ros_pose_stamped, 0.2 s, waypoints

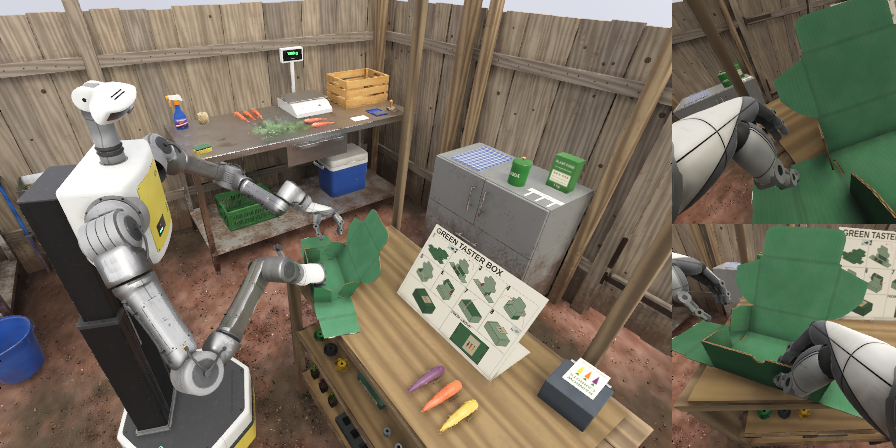R 562 -65 920, -1 51 -86, 100 2 1, 0, tips 17 41 133, 24 54 134, 8 54 135, -11 54 129. L 674 153 939, 18 -34 -92, -98 -6 -17, 58, tips 13 -13 134, 24 -88 135, 7 -87 135, -12 -88 131. Base. Camera 443 -1024 1822, 17 80 -57, 98 -21 0
right_pose: {position: {x: 0.5623, y: -0.0654, z: 0.9203}, orientation: {x: -0.674, y: -0.690, z: -0.185, w: 0.185}}
right_gripper: {position: 0.0000}
right_thumb: {thumb_x: 0.0172, thumb_y: 0.0415, thumb_z: 0.1330}
right_index: {index_x: 0.0238, index_y: 0.0543, index_z: 0.1341}
right_middle: {middle_x: 0.0084, middle_y: 0.0544, middle_z: 0.1346}
right_ring: {ring_x: -0.0108, ring_y: 0.0543, ring_z: 0.1292}
left_pose: {position: {x: 0.6740, y: 0.1531, z: 0.9390}, orientation: {x: 0.704, y: -0.682, z: 0.188, w: 0.063}}
left_gripper: {position: 0.0578}
left_thumb: {thumb_x: 0.0125, thumb_y: -0.0134, thumb_z: 0.1336}
left_index: {index_x: 0.0244, index_y: -0.0876, index_z: 0.1353}
left_middle: {middle_x: 0.0068, middle_y: -0.0872, middle_z: 0.1353}
left_ring: {ring_x: -0.0116, ring_y: -0.0877, ring_z: 0.1314}
base: {forward: 0.0000, left: 0.0000, turn_left: 0.000}

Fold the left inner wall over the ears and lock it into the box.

right_pose: {position: {x: 0.5631, y: -0.0644, z: 0.9175}, orientation: {x: -0.675, y: -0.690, z: -0.184, w: 0.185}}
right_thumb: {thumb_x: 0.0111, thumb_y: 0.0771, thumb_z: 0.1150}
right_index: {index_x: 0.0206, index_y: 0.0373, index_z: 0.1258}
right_middle: {middle_x: 0.0058, middle_y: 0.0459, middle_z: 0.1306}
right_ring: {ring_x: -0.0108, ring_y: 0.0482, ring_z: 0.1258}
left_pose: {position: {x: 0.6703, y: 0.1578, z: 0.9445}, orientation: {x: 0.667, y: -0.731, z: 0.132, w: 0.063}}
left_thumb: {thumb_x: 0.0124, thumb_y: -0.0137, thumb_z: 0.1336}
left_index: {index_x: 0.0244, index_y: -0.0878, index_z: 0.1354}
left_ring: {ring_x: -0.0116, ring_y: -0.0878, ring_z: 0.1314}
base: {forward: 0.0000, left: 0.0001, turn_left: 0.000}
